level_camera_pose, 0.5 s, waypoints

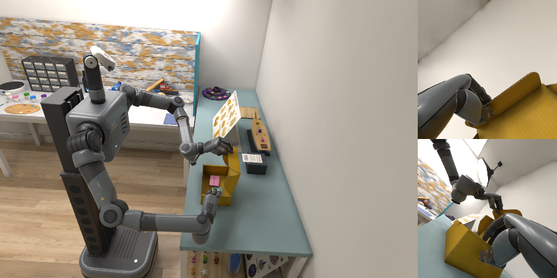R 78 911 831, 25 57 78, 16 -82 55, 21, tips 17 28 124, 25 65 124, 6 66 125, -14 66 121. L 158 741 991, 92 38 -4, -38 92 0, 0, tips 17 -37 123, 24 -51 125, 6 -51 124, -13 -51 121. Base. Camera 1838, 4 56 83, 100 -7 0
R520728458525557578516418555021t500500500i500500500m500500500r500500500 L540685498592538496462592500000t500500500i500500500m500500500r500500500 B500500500

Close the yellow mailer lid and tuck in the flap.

R519730457525559577517419556006i500497500m500485494 L540686497592538496462592500012t500507500i501489501m500491500r499490500
